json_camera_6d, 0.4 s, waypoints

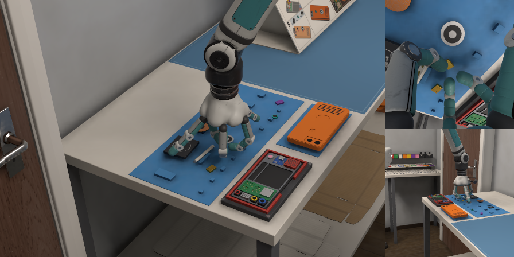R 71 43 1442, 3 79 61, 51 51 -69, 20, tips 0 -18 133, 113 -37 129, 11 14 132, -11 15 132, -112 -36 130. Base. Camera 874, -6 -82 -57
{"arm": {"position": [0.071, 0.043, 1.442], "rotation": [0.858, -0.332, 0.390, 0.512, 0.510, -0.691], "gripper": 0.020, "thumb": [0.000, -0.018, 0.133], "index": [0.113, -0.037, 0.129], "middle": [0.011, 0.014, 0.132], "ring": [-0.011, 0.015, 0.132], "little": [-0.112, -0.036, 0.130]}, "base": [0.000, 0.000, 0.000]}

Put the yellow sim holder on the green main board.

{"arm": {"position": [0.072, 0.052, 1.449], "rotation": [0.861, -0.338, 0.381, 0.504, 0.461, -0.730], "gripper": 0.022, "thumb": [0.000, -0.019, 0.133], "index": [0.113, -0.037, 0.130], "middle": [0.012, 0.015, 0.132], "ring": [-0.011, 0.016, 0.132], "little": [-0.113, -0.037, 0.129]}, "base": [0.000, 0.000, 0.000]}
